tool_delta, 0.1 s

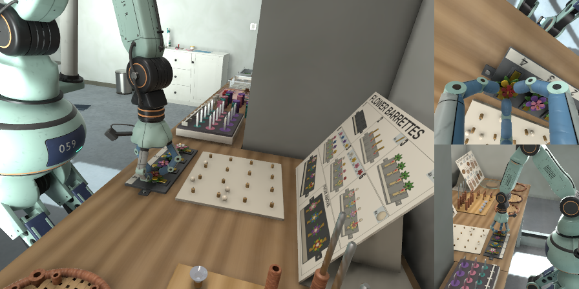R -133 354 577, 1 100 -1, 23 0 97, 27, tips 0 -22 132, 19 11 132, -19 11 132. Base. Camera 383, 3 41 91, 100 -8 0

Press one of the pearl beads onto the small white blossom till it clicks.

R500500500500500500502t500499500i501501500m499501500
